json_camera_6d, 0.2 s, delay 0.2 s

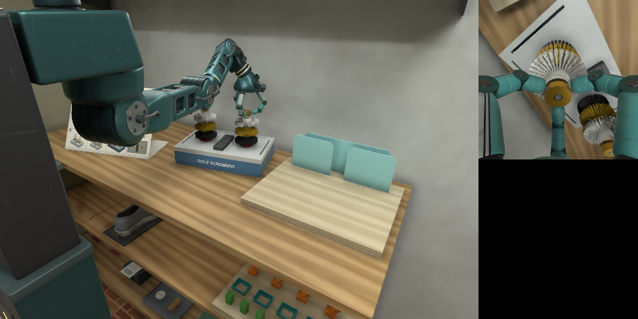R 29 -171 1129, 0 89 45, -100 4 -7, 37, tips 0 -27 136, 23 13 136, -24 14 136. Base. Camera 1366, 0 -89 -45
{"arm": {"position": [0.029, -0.171, 1.129], "rotation": [0.079, 0.449, -0.890, -0.997, 0.035, -0.071], "gripper": 0.037, "thumb": [0.000, -0.027, 0.136], "index": [0.023, 0.013, 0.136], "middle": [-0.024, 0.014, 0.136]}, "base": [0.000, 0.000, 0.000]}

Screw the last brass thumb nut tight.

{"arm": {"position": [0.029, -0.171, 1.128], "rotation": [0.664, 0.335, -0.669, -0.748, 0.301, -0.592], "gripper": 0.033, "thumb": [0.000, -0.026, 0.136], "index": [0.021, 0.012, 0.136], "middle": [-0.022, 0.013, 0.137]}, "base": [0.000, 0.000, 0.000]}
